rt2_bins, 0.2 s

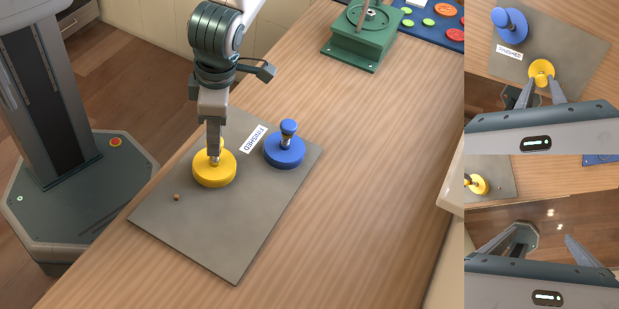R 496 -250 1172, 0 0 -100, 0 -100 0, 128. L 617 104 968, 0 0 -100, 69 -72 0, 34. Camera 1029 -265 1624, -44 44 -78, 68 73 4

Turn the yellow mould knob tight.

0 128 128 128 128 128 128 0 128 128 128 128 128 42 205
